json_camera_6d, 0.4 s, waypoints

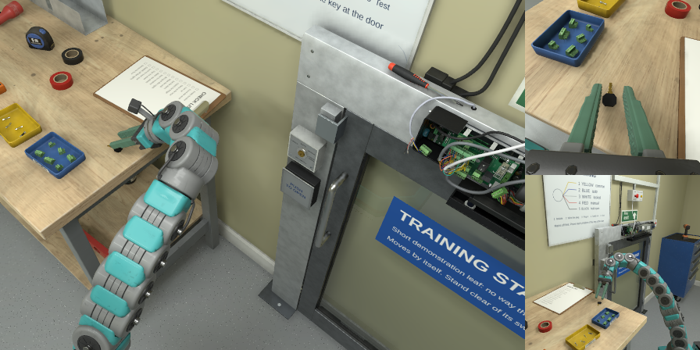R -368 -90 1198, -79 12 60, 34 -73 59, 28. Camera 1838, 4 -62 -79
{"arm": {"position": [-0.368, -0.090, 1.198], "rotation": [-0.505, -0.672, -0.541, 0.337, -0.731, 0.594], "gripper": 0.028}}

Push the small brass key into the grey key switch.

{"arm": {"position": [-0.373, -0.080, 1.212], "rotation": [-0.549, -0.669, -0.501, 0.347, -0.728, 0.591], "gripper": 0.028}}
